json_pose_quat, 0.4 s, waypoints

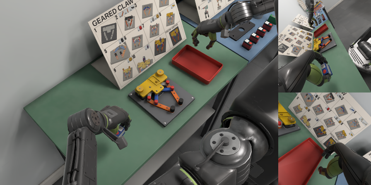R 418 -284 77, -1 0 -100, 96 27 -1, 35, tips 15 22 124, 24 72 125, 6 72 125, -10 40 66, -21 39 59. L 344 257 115, -3 0 -100, -20 98 1, 34, tips 15 -22 124, 23 -71 126, 6 -71 125, -10 -43 56, -22 -42 51. Base. Camera 16 492 915, 40 -40 -82, -70 -71 0
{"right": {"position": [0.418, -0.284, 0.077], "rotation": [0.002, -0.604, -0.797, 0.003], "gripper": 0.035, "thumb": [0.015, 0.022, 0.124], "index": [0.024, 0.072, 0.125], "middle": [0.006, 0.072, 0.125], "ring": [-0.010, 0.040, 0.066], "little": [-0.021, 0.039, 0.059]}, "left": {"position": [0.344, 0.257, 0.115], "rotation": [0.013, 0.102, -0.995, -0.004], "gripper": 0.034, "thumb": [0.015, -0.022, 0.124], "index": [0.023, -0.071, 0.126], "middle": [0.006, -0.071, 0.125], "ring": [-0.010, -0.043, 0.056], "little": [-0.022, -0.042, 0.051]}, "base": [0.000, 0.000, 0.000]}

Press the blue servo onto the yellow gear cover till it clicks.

{"right": {"little": [-0.022, 0.039, 0.059]}, "left": {"position": [0.373, 0.171, 0.114], "rotation": [0.011, 0.306, -0.952, 0.000], "gripper": 0.020, "thumb": [0.018, -0.051, 0.115], "index": [0.022, -0.056, 0.122], "middle": [0.006, -0.058, 0.120], "ring": [-0.010, -0.042, 0.057], "little": [-0.021, -0.042, 0.050]}}
